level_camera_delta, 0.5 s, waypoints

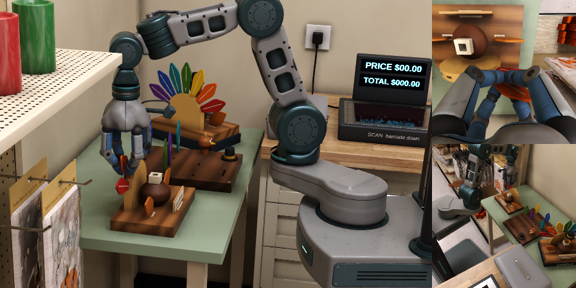R -175 581 1486, 1 100 0, -82 0 -58, 5, tips 0 -11 157, 11 0 157, 0 13 157, -12 0 157. Camera 721, 1 33 94, 100 -4 0

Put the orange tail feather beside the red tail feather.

R501497502500500500527t500485499i515500500m500515500r485500500
